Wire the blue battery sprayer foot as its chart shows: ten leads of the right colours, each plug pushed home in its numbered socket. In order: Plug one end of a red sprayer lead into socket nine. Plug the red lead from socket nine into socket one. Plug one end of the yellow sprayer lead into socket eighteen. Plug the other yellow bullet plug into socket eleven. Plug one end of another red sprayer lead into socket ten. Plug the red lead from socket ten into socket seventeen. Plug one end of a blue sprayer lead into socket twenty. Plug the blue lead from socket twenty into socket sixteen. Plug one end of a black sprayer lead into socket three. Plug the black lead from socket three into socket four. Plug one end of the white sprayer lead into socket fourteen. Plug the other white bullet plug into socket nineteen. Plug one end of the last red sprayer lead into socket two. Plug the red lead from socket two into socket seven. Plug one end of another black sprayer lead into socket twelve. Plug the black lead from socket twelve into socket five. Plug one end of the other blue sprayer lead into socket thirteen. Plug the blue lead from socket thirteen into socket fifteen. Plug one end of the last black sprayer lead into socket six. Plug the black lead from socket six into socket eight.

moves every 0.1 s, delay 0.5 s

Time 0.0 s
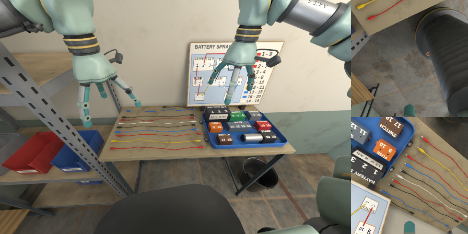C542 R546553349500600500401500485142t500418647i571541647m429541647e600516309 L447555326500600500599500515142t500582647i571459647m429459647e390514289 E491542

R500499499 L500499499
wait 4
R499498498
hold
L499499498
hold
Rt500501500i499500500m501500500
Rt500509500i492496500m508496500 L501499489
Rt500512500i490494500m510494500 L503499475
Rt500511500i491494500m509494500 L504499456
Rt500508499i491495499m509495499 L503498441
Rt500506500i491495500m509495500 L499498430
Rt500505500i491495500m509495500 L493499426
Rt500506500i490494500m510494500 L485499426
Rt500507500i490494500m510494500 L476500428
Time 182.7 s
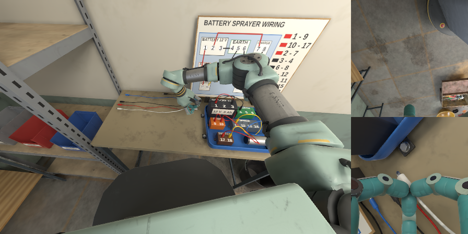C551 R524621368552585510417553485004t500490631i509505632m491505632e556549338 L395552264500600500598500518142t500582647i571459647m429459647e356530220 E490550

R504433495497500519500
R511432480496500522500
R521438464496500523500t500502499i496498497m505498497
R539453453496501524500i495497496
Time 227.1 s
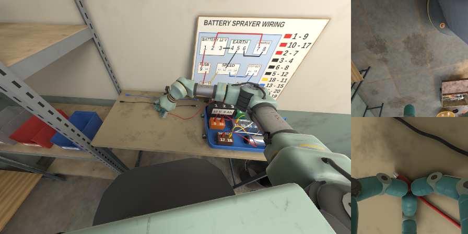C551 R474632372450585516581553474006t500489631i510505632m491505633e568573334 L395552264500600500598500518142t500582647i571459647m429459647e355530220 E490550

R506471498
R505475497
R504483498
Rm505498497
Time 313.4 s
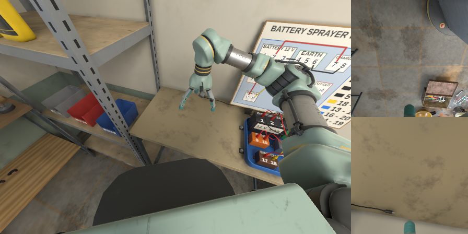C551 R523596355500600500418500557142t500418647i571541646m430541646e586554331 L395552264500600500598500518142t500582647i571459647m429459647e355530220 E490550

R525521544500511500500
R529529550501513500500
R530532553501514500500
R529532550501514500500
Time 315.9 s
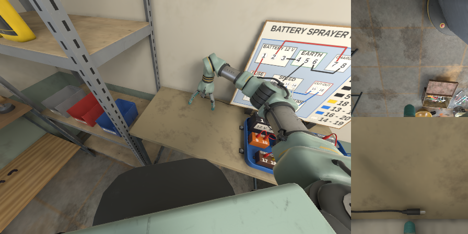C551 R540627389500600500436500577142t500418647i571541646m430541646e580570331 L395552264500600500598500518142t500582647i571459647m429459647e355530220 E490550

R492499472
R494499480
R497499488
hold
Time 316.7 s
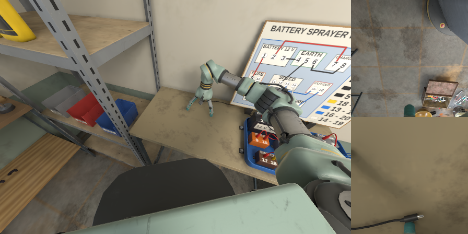C551 R536630379500600500436500577142t500418647i571541646m429541646e586573328 L395552264500600500598500518142t500582647i571459647m429459647e355530220 E490550

R503483507500470500500t500512500i489493500m511493500
R504477512501457500500t500512500i489494500
R505477515501452500500t500510500i490494500m510494500
R505479518501451500500t500506500i489494500m510494500
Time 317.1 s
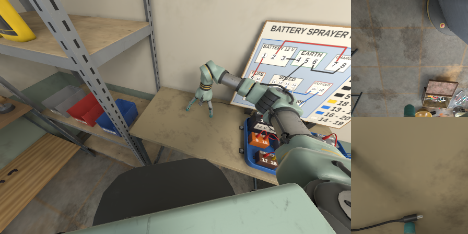C551 R536630378500600500436500577142t500418647i571541646m429541646e586573328 L395552264500600500598500518142t500582647i571459647m429459647e355530220 E490550

R506481521501450499500t500505500i489494500m511494500
R506483523500451499500t500505500i489494500m510494500
R507486524501452499500t500507500i489494500m510494500
R507489524500460499500t500508499i489494500m511494500
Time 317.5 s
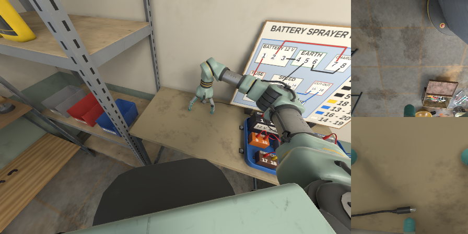C551 R536626379500600500420500560126t500428647i562535647m439535647e586569329 L395552264500600500598500518142t500582647i571459647m429459647e355530220 E490550

R508493523501470500500t500509499i490494497m511494498
R505495517501483500500t500509500i490494493m511494494
R504497509501492500500t500509500i490494489m510494490
Rt500509500i489494489m511494488
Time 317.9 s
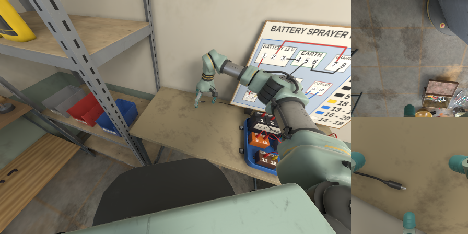C551 R538620386500600501401500510103t500436647i550529646m450529647e583562331 L395552264500600500598500518142t500582647i571459647m429459647e355530220 E490550

Rt500511495i490494492m510495491
R501499499t500512491i490494496m509495495
Rt500512489i492495499m509495499
Rt500513491i495497500m505497500
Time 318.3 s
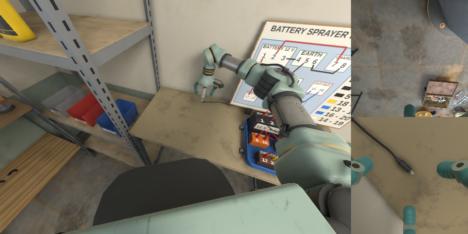C551 R540618393500600501404501473077t500446646i537521644m463521645e578558333 L395552264500600500598500518142t500582647i571459647m429459647e355530220 E490550

Rt500510494i496497500m504497500
Rt500508497i496498500m504498500
Rt500505499
Rt500505500
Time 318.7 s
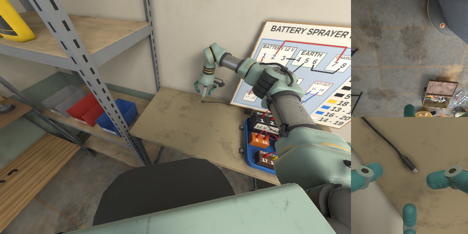C551 R540618394500600502404501471049t500459642i524514633m475515633e578557333 L395552264500600500598500518142t500582647i571459647m429459647e355530220 E490550

Rt500507500
Rt500504499i496498498m504498498
Rt500503500i500500499m500499500
Ri501500500
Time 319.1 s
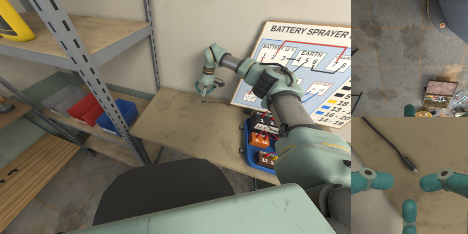C551 R540618394500600502404501471031t500473633i518510633m481511633e578558333 L395552264500600500598500518142t500582647i571459647m429459647e355530220 E490550

Ri502501501
Rm499501500
R502505499500497500500
R503517498500491500500
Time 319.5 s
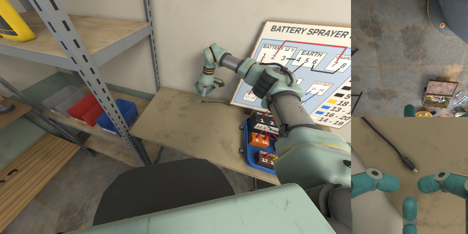C551 R540618394500600502404501471022t500480633i516509633m484510633e578558333 L395552264500600500598500518142t500582647i571459647m429459647e355530220 E490550

R504528498499486500500
R504533498499483500500
R504530498500485500500
R502523498500490500500
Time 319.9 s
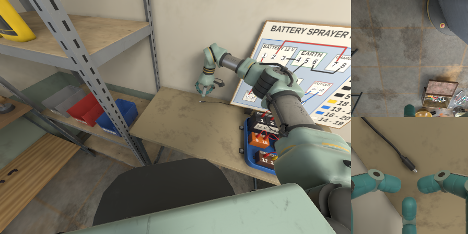C551 R540618394500600502404501471022t500480633i516509633m484509633e578558333 L395552264500600500598500518142t500582647i571459647m429459647e355530220 E490550

R502517498500494500500
R501513499
R501510499
hold
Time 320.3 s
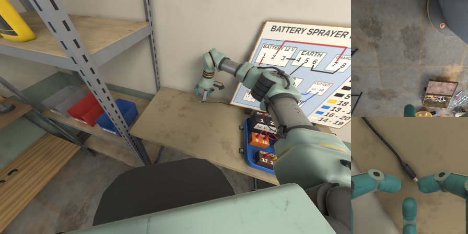C551 R541625394500600501408501460022t500480633i516509633m484510633e577561333 L395552264500600500598500518142t500582647i571459647m429459647e355530220 E490550

hold
hold
Rt500505500i496498500m504497500
hold
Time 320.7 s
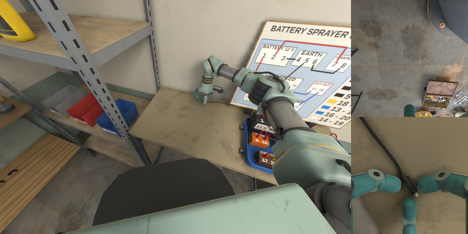C551 R541632394500600501412501452022t500480633i516509633m483510633e577565333 L395552264500600500598500518142t500582647i571459647m429459647e355530220 E490550

Rt500505500i496497500m504497500
Rt500505500i495497500m505498500
Rt500500499i499499499m501500499
Rt500502498i496498497m503499498
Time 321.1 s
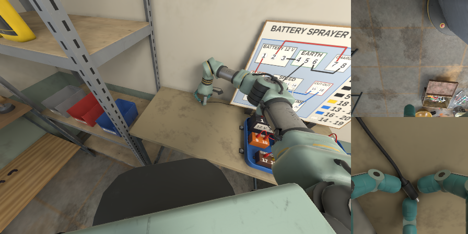C551 R541633394500600501413501451022t500480633i516509633m483510633e577566333 L395552264500600500598500518142t500582647i571459647m429459647e355530220 E490550

Rt500502497i495497495m504498496
Rt500504498i494497496m505498497
hold
Rt500502499i496497498m503500499
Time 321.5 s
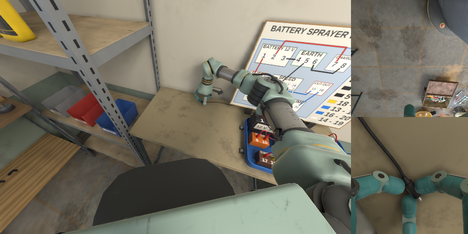C551 R541633394500600501413501451014t500485633i513508633m487507633e577566333 L395552264500600500598500518142t500582647i571459647m429459647e355530220 E490550

Ri497497498
hold
Rm502501500
hold
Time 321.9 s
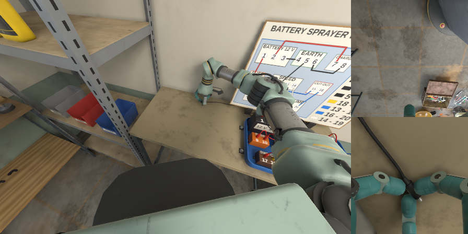C551 R541633394500600501413501451012t500486632i512507632m488506631e577566333 L395552264500600500598500518142t500582647i571459647m429459647e355530220 E490550

Rt500502499i495496497m503500499
R498493499t500504498i493494495m506499497
R494487499500499500500t500505497i492494494m507498496
R484484499500498500500
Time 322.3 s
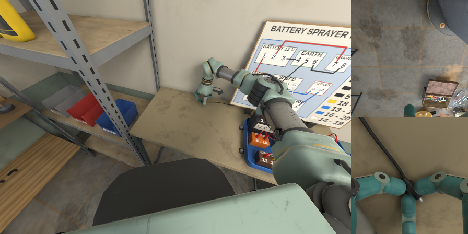C551 R541633394500600501413501451011t500486632i513508632m489505632e577566333 L395552264500600500598500518142t500582647i571459647m429459647e355530220 E490550

R472484498500497500500
R456484496500496500500m506499497
R444484494500495500500
R435484488500494500500
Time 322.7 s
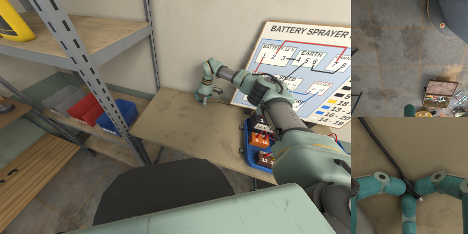C551 R541633394500600501413501451011t500486632i513507632m489506632e577566333 L395552264500600500598500518142t500582647i571459647m429459647e355530220 E490550

R433487481500493500500
R434490471500493500500
R437493464500493501500
R440497457500493501500
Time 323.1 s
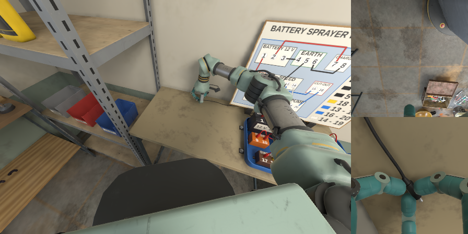C551 R534629394500600501414501449010t500487632i512507632m490505632e572563334 L395552264500600500598500518142t500582647i571459647m429459647e355530220 E490550

R443499453500493501500e476509501
R445501449499493500500
R447502446499493500500
R449503445499493500500i493493495m506501497
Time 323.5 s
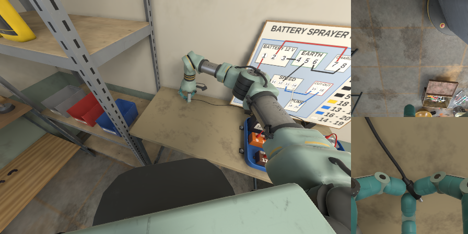C551 R513625389501600501418501443010t500487632i512507632m490505632e561561337 L395552264500600500598500518142t500582647i571459647m429459647e356530220 E490550

R450504444500493501500
R451504444500493501500
R452504444500493501500
R456504448499494500500
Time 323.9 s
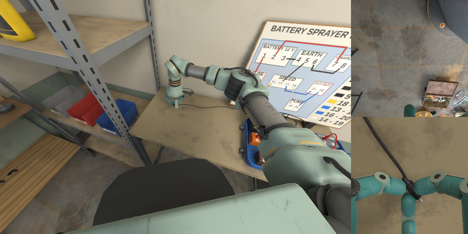C551 R495624376500600501422501437010t500487632i512507632m490505632e554562337 L395552264500600500598500518142t500582647i571459647m429459647e355530220 E490550

R461505453499495500500
R470507464499496500500
R480511475
R489514486
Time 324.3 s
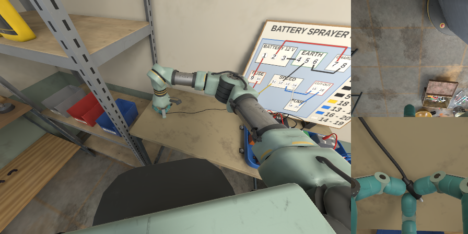C551 R478625359500600501427500431010t500487632i513507632m490505632e546565337 L395552264500600500598500518142t500582647i571459647m429459647e356530220 E490550

R495515493t500504498i494495496m504500498
R499511496t500501499i498498499m501500499
Rt500499500i501500500m499500500
R501501499t500498500i502501500m498501500
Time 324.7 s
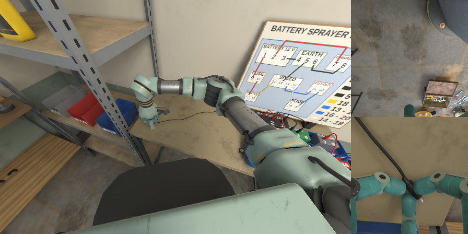C551 R465627344500600500431500427010t500487632i513507632m490505632e535567335 L395552264500600500598500518142t500582647i571459647m429459647e356530220 E490550

Rt500496500i503501500m497502500
Rt500496500i503502500m496503500
Ri502501500m496503500
hold
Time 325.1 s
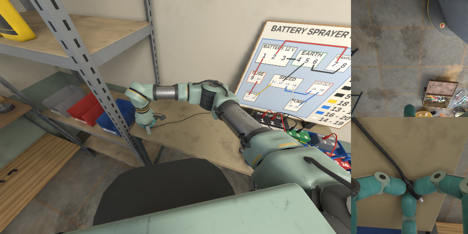C551 R462632340500600500432500426010t500487632i513507632m490505632e532571334 L395552264500600500598500518142t500582647i571459647m429459647e356530220 E490550

Rm498502501
Ri500501500
hold
hold
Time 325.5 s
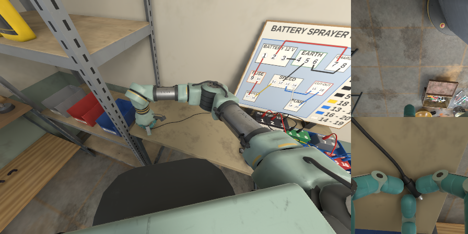C551 R462633340500600500432500426017t500483633i516508632m487506632e532571334 L395552264500600500598500518142t500582647i571459647m429459647e356530220 E490550

R507485501501503498500
R515473505501506495500
R535468513501511492500
R554474521501514490500
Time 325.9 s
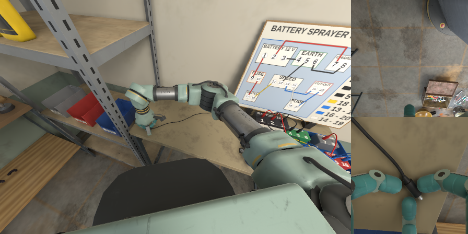C551 R462633340500600500432500426021t500481633i517509633m484509632e532571334 L395552264500600500598500518142t500582647i571459647m429459647e356530220 E490550

R572483527502517488500
R581488531503518487500
R585490532504519486500e547483504
R585491532504519486500
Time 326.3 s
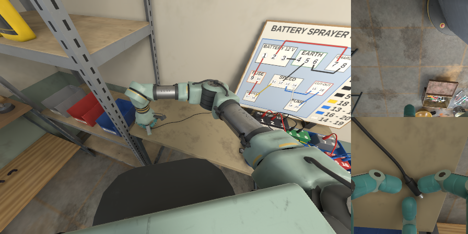C551 R463630341502600500431501428022t500481633i517510633m484509633e533569334 L395552264500600500598500518142t500582647i571459647m429459647e356530220 E490550

R585491532505518486500
R584492532506518486500
R585492532507518486500
R585492533508518487500
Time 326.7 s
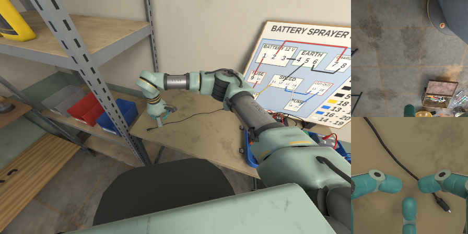C551 R482623348513599501421511440022t500481633i517510633m484509633e544561337 L395552264500600500598500518142t500582647i571459647m429459647e356530220 E490550

R586492532508517487500
R585492532508517487500
R580493530508516487500
R573495528508514488500
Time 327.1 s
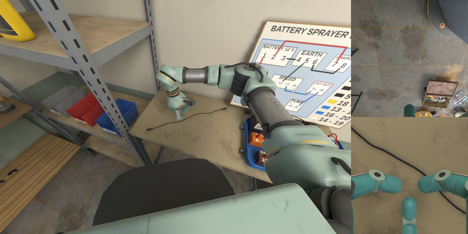C551 R509621359528596502413526458022t500481633i517510633m484509633e559555337 L395552264500600500598500518142t500582647i571459647m429459647e356530220 E490550

R560499522507510491500e515494496
R546504517505506494500
R529504510
hold
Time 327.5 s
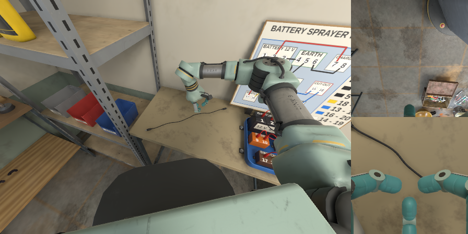C551 R536619369542591503412541478022t500481633i517510633m484509633e572550335 L395552264500600500598500518142t500582647i571459647m429459647e355530220 E490550

R506500501
hold
R501499499
hold
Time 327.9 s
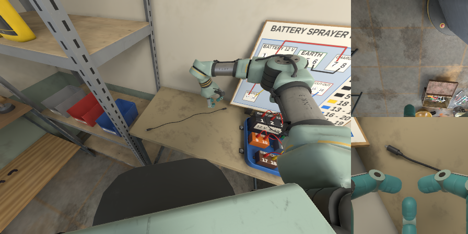C551 R555618377551586503414551492022t500481633i517510633m484509633e579548333 L395552264500600500598500518142t500582647i571459647m429459647e355530220 E490550

R501499499500501500500
R500499499
R498499500500500500500 B500499499
R493499501 B499498496
R488499503500498500500 B499497492
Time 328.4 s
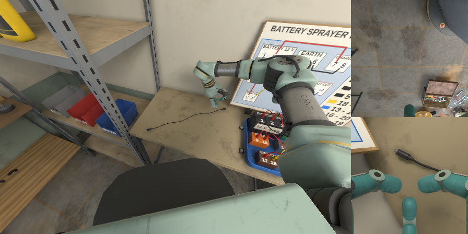C551 R560619379553585504415553494022t500481633i517510633m484509633e580548333 L395552264500600500598500518142t500582647i571459647m429459647e355530220 E490550

R483499505500497500500 B498496489
R478499507500497500500 B497494487
R472499509500496500500 B496493484
R467499509501496500500 B496492481
R463499510501495500500 B496491479
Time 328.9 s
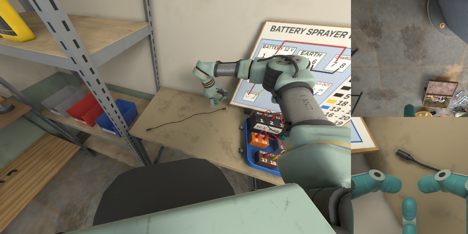C551 R560619379553585503415553494022t500481633i517510633m484509633e580549333 L395552264500600500598500518142t500582647i571459647m429459647e356530220 E490550

R459499511500494500500 B496490478
R457499511500494501500 B496490476
R454499511500494501500 B496490475
R453499510500494501500 B495490475
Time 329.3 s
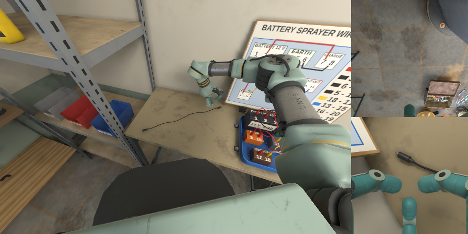C551 R553619381553585505416553492022t500481633i517510633m484509633e574549335 L395552264500600500598500518142t500582647i571459647m429459647e356530220 E490550

R452499509500493500500 B495489475
R453498507500493500500 B495489475
R454498507501494500500 B495490476
R456499506501494500500 B495491478
